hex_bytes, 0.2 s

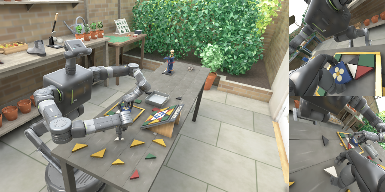R -96 784 908, 0 100 0, -23 0 97, 44, tips 15 17 124, 23 77 125, 6 76 125, -10 40 66, -21 39 59. L -82 772 1199, -14 99 -5, 93 15 33, 64, tips 15 -7 124, 24 -86 125, 6 -86 125, -10 -42 56, -22 -42 51. Base. Camera 823, 4 48 87, 100 -7 0

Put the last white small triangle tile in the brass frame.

8038047FD8008008008A98008008008008008008008008008008008008008008008047FD7FE8008008007AF800800800800800800800800800800800800800800800800800800
